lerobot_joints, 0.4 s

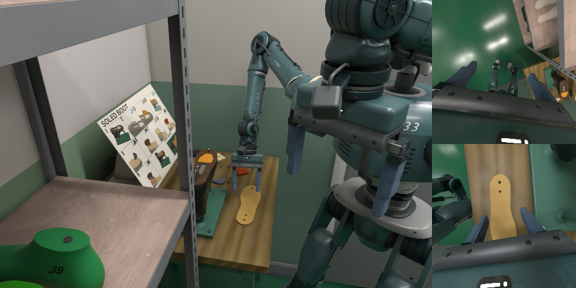R joints 34 123 -98 139 -79 8 128, 169 -373 71, 33 30 -89, 67 -74 0, 69. L joints 138 3 -135 40 -31 105 -154, 531 115 498, 0 0 -100, 0 -100 0, 110. Torso joints 394. Base. Camera 867 277 730, -58 -68 -45, -75 66 -1
{"right_j1.pos": 33.5, "right_j2.pos": 123.5, "right_j3.pos": -97.8, "right_j4.pos": 139.1, "right_j5.pos": -79.0, "right_j6.pos": 7.9, "right_j7.pos": 127.8, "right_grip.pos": 63, "left_j1.pos": 137.5, "left_j2.pos": 2.7, "left_j3.pos": -135.1, "left_j4.pos": 40.3, "left_j5.pos": -31.4, "left_j6.pos": 105.5, "left_j7.pos": -154.2, "left_grip.pos": 100, "t1.pos": 394.5, "forward.pos": 0.0, "left.pos": 0.0, "turn_left.pos": 0.0}

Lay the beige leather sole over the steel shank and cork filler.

{"right_j1.pos": 8.6, "right_j2.pos": 118.5, "right_j3.pos": -84.1, "right_j4.pos": 140.2, "right_j5.pos": -62.7, "right_j6.pos": -11.3, "right_j7.pos": 118.4, "right_grip.pos": 63, "left_j1.pos": 137.6, "left_j2.pos": 2.7, "left_j3.pos": -135.1, "left_j4.pos": 40.3, "left_j5.pos": -31.4, "left_j6.pos": 105.5, "left_j7.pos": -154.2, "left_grip.pos": 100, "t1.pos": 393.9, "forward.pos": 0.1, "left.pos": 0.0, "turn_left.pos": 0.0}
